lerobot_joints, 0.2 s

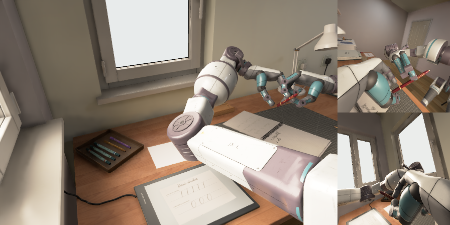R joints 60 67 -20 137 -76 28 -159, 549 -92 264, -6 85 -53, 78 37 51, 0, tips 24 45 133, 28 69 135, 9 55 81. L joints 111 13 -63 77 133 -100 -23, 612 -124 233, -70 12 -71, 33 93 -17, 33, tips 21 -31 153, 30 -84 155, 6 -85 154. Torso joints 278. Camera 96 555 585, 82 -35 -46, -41 -91 -4
{"right_j1.pos": 60.4, "right_j2.pos": 67.1, "right_j3.pos": -19.6, "right_j4.pos": 137.1, "right_j5.pos": -76.3, "right_j6.pos": 28.2, "right_j7.pos": -159.3, "right_grip.pos": 0, "right_thumb_x.pos": 23.9, "right_thumb_y.pos": 45.1, "right_thumb_z.pos": 133.0, "right_index_x.pos": 27.6, "right_index_y.pos": 69.1, "right_index_z.pos": 135.5, "right_middle_x.pos": 8.5, "right_middle_y.pos": 55.0, "right_middle_z.pos": 81.2, "left_j1.pos": 110.9, "left_j2.pos": 12.9, "left_j3.pos": -62.5, "left_j4.pos": 77.3, "left_j5.pos": 132.8, "left_j6.pos": -99.5, "left_j7.pos": -22.6, "left_grip.pos": 27, "left_thumb_x.pos": 21.1, "left_thumb_y.pos": -31.5, "left_thumb_z.pos": 153.4, "left_index_x.pos": 29.7, "left_index_y.pos": -84.3, "left_index_z.pos": 154.7, "left_middle_x.pos": 6.0, "left_middle_y.pos": -84.7, "left_middle_z.pos": 154.3, "t1.pos": 277.7}

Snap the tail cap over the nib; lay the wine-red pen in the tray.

{"right_j1.pos": 60.3, "right_j2.pos": 67.1, "right_j3.pos": -19.5, "right_j4.pos": 137.0, "right_j5.pos": -76.2, "right_j6.pos": 28.3, "right_j7.pos": -159.5, "right_grip.pos": 0, "right_thumb_x.pos": 24.6, "right_thumb_y.pos": 47.5, "right_thumb_z.pos": 132.0, "right_index_x.pos": 27.7, "right_index_y.pos": 66.6, "right_index_z.pos": 134.3, "right_middle_x.pos": 8.5, "right_middle_y.pos": 54.5, "right_middle_z.pos": 81.5, "left_j1.pos": 110.3, "left_j2.pos": 13.8, "left_j3.pos": -62.1, "left_j4.pos": 80.2, "left_j5.pos": 131.8, "left_j6.pos": -98.1, "left_j7.pos": -22.6, "left_grip.pos": 19, "left_thumb_x.pos": 21.1, "left_thumb_y.pos": -36.8, "left_thumb_z.pos": 153.4, "left_index_x.pos": 29.7, "left_index_y.pos": -78.4, "left_index_z.pos": 154.8, "left_middle_x.pos": 6.0, "left_middle_y.pos": -80.2, "left_middle_z.pos": 154.3, "t1.pos": 277.7}
